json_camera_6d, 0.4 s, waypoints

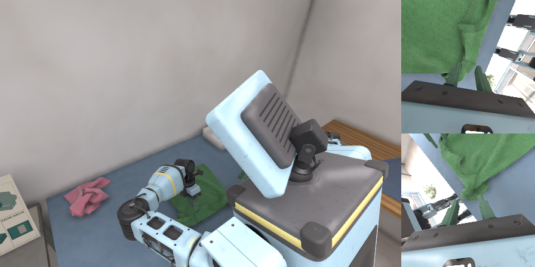R 208 230 1042, -49 86 14, -11 -22 97, 43. L -31 338 966, 19 93 32, 57 16 -80, 33. Base. Camera 911, 2 -82 -57
{"right": {"position": [0.208, 0.230, 1.042], "rotation": [-0.867, -0.457, -0.201, -0.110, -0.218, 0.970], "gripper": 0.043}, "left": {"position": [-0.031, 0.338, 0.966], "rotation": [0.797, -0.336, 0.501, 0.574, 0.163, -0.803], "gripper": 0.033}, "base": [0.000, 0.000, 0.000]}

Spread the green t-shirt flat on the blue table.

{"right": {"position": [0.218, 0.247, 1.052], "rotation": [-0.817, -0.542, 0.196, 0.156, 0.120, 0.980], "gripper": 0.043}, "left": {"position": [-0.031, 0.339, 0.966], "rotation": [0.797, -0.336, 0.501, 0.574, 0.164, -0.802], "gripper": 0.032}, "base": [0.000, 0.000, 0.000]}
